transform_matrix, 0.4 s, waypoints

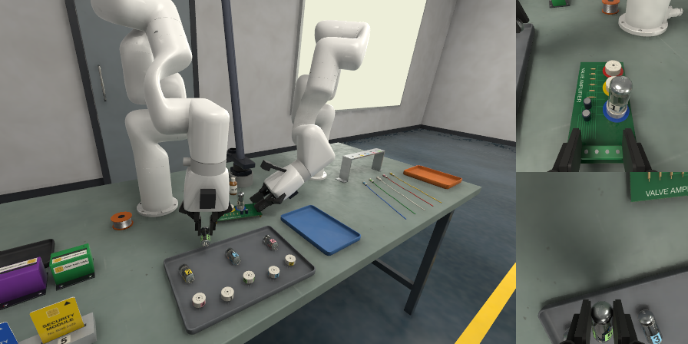R 332 -256 79, -8 -5 -100, 29 95 -8, 21. L 229 -42 40, -17 -80 -57, -98 20 0, 39. Camera 834 -407 433, -80 47 -38, 49 87 4
right matrix: -0.953 0.293 -0.082 0.332 0.297 0.953 -0.055 -0.256 0.062 -0.077 -0.995 0.079; gripper: 0.021
left matrix: -0.116 -0.979 -0.166 0.229 -0.560 0.203 -0.803 -0.042 0.820 -0.001 -0.572 0.040; gripper: 0.039

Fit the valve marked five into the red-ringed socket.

right matrix: -0.768 0.498 -0.401 0.290 0.474 0.865 0.165 -0.234 0.429 -0.064 -0.901 0.088; gripper: 0.000
left matrix: -0.116 -0.979 -0.165 0.229 -0.561 0.202 -0.803 -0.042 0.820 -0.001 -0.573 0.040; gripper: 0.030
